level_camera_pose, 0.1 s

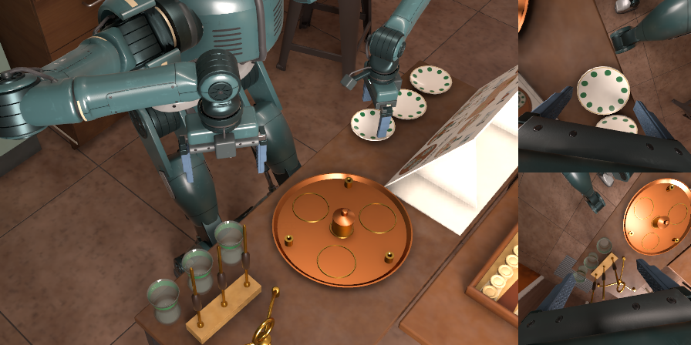R -64 837 707, 0 100 -1, 99 0 17, 110. L 262 1074 1076, 0 100 1, -17 -1 98, 110. Base. Camera 1119, -1 77 64, 100 1 0
R484709427500600499599500517110 L565769519500600501483499598110 B500500500

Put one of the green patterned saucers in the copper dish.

hold
